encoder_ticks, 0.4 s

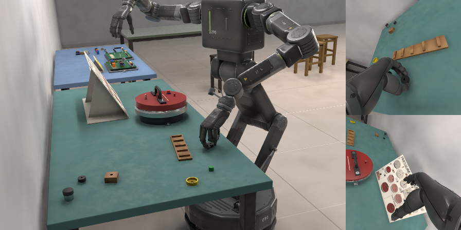R joints 72 83 -46 119 91 -78 16, 393 -345 359, 0 0 -100, 94 34 0, 96, tips 15 -12 123, 21 106 124, 4 106 125, -13 107 122, -28 104 102. L joints 66 66 -99 95 39 -33 60, 480 370 15, 0 0 -100, -100 1 0, 21, tips 15 -28 125, 24 -63 126, 6 -64 126, -10 -40 66, -21 -39 60. Torso joints 351. Base. Camera 1365 1342 609, -56 -76 -34, -79 61 -5
2870,2990,1528,3398,3078,1157,2232,96,15,-12,123,21,106,124,4,106,125,-13,107,122,-28,104,102,2799,2799,921,3130,2488,1671,2727,21,15,-28,125,24,-63,126,6,-64,126,-10,-40,66,-21,-39,60,351,0,0,2048

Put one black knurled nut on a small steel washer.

2870,2990,1528,3398,3078,1157,2232,96,15,-12,123,21,106,124,4,106,125,-13,107,122,-28,104,102,2799,2799,920,3130,2488,1671,2726,4,17,-42,121,23,-58,124,6,-58,124,-10,-40,63,-21,-39,58,351,0,0,2048
